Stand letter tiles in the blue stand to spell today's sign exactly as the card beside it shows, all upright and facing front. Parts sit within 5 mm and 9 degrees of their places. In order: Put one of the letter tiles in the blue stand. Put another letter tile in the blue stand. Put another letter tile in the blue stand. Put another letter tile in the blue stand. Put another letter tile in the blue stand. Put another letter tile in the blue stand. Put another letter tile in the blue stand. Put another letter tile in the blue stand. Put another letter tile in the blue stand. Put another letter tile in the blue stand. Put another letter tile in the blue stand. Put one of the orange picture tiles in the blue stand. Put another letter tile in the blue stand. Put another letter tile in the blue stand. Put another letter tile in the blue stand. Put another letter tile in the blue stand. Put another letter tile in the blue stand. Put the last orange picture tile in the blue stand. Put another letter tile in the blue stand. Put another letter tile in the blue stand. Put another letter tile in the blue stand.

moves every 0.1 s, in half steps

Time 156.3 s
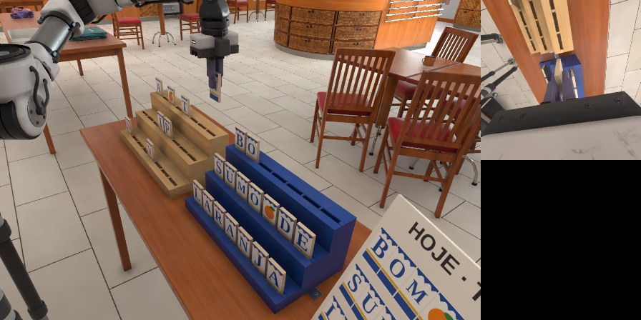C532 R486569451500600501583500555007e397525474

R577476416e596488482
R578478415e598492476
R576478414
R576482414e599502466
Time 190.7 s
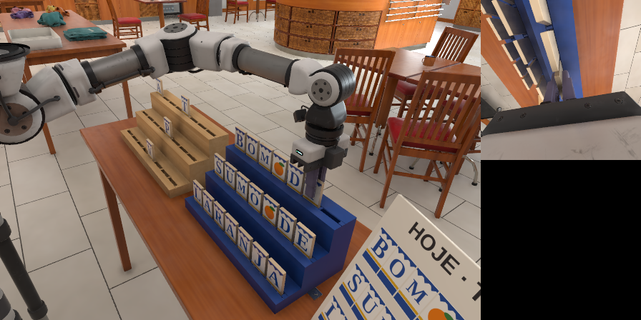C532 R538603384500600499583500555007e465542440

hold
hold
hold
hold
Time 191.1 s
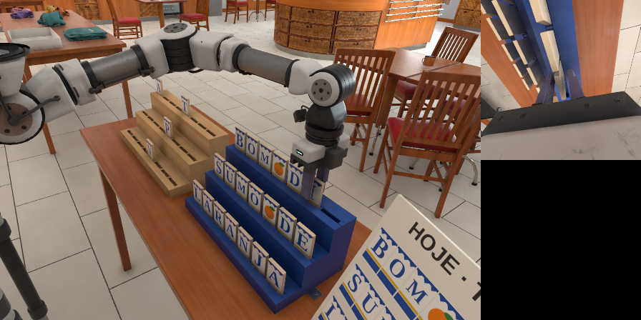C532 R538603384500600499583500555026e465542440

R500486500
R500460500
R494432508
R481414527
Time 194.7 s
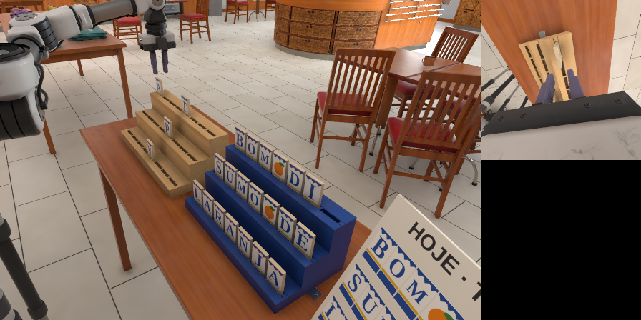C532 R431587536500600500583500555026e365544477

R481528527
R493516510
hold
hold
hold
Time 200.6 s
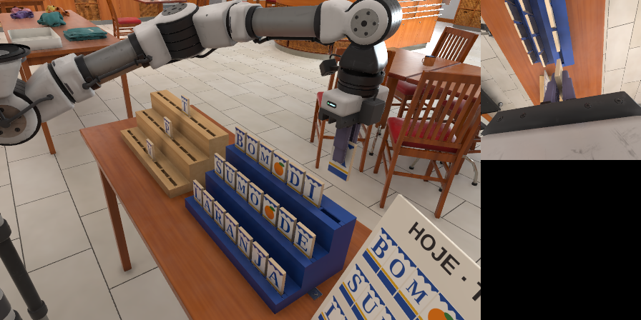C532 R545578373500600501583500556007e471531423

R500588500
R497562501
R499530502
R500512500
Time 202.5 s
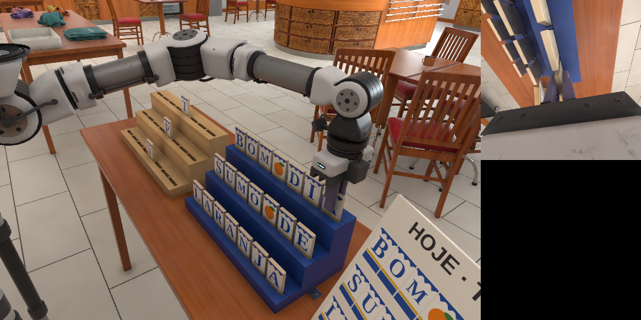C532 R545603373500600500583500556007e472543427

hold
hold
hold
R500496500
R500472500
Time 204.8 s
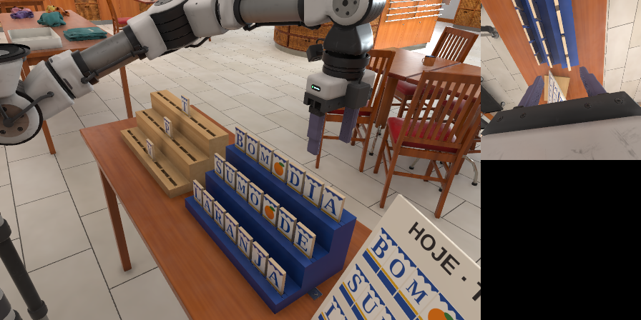C532 R539569375501600500583499555070e466526428

done
